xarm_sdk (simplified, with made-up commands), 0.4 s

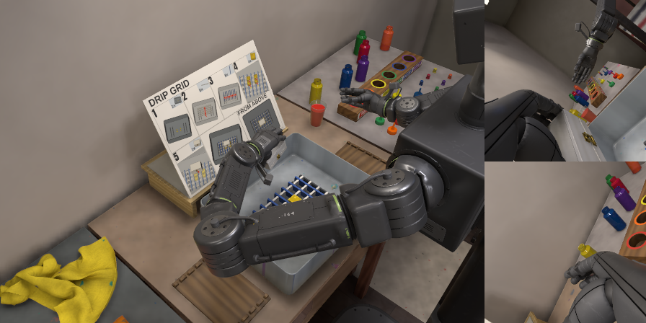R 483 -290 215, 80 60 -7, 56 -78 -29, 80, tips 13 -7 104, 18 86 105, 4 86 106, -10 86 102, -24 85 87. L 486 37 197, 23 -49 -84, -7 86 -51, 81, tips 11 8 104, 17 -89 104, 3 -85 106, -11 -86 102, -23 -82 89. Base. Camera -100 756 1060, 50 -51 -70, -71 -70 0
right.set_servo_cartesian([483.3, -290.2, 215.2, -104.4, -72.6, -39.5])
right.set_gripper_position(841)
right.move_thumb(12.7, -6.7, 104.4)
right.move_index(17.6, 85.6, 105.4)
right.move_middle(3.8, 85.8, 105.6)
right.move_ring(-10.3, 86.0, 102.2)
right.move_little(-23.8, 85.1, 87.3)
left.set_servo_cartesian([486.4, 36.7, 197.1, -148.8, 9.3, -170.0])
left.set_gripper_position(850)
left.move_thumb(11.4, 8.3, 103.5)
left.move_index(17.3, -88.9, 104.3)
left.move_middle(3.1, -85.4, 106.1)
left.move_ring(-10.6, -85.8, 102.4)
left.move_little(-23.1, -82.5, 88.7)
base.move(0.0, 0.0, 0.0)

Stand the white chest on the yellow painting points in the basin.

right.set_servo_cartesian([480.3, -243.7, 238.2, -73.8, -68.4, -52.4])
right.set_gripper_position(835)
right.move_thumb(12.7, -6.8, 104.9)
right.move_index(17.6, 85.0, 105.3)
right.move_middle(3.8, 86.4, 105.6)
right.move_ring(-10.4, 86.6, 102.2)
right.move_little(-23.8, 85.7, 87.0)
left.set_servo_cartesian([479.8, 23.0, 222.3, -133.3, 2.7, -165.9])
left.set_gripper_position(712)
left.move_thumb(10.7, -2.2, 105.7)
left.move_index(16.9, -82.6, 106.1)
left.move_middle(3.4, -81.2, 105.6)
left.move_ring(-10.3, -83.1, 102.3)
left.move_little(-23.9, -83.3, 88.2)
base.move(0.1, 0.0, 0.0)
